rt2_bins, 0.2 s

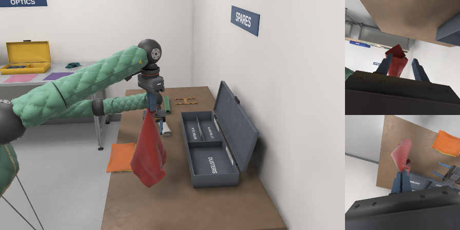R 893 -217 1243, 0 0 -100, -53 85 0, 3. L 889 20 1014, -1 -89 -45, 100 -2 0, 54. Base. Camera 928 -1254 1686, 4 91 -42, 100 -5 -2

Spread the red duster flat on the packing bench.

0 127 128 127 128 128 101 243 131 123 128 126 130 128 132 128 128 128
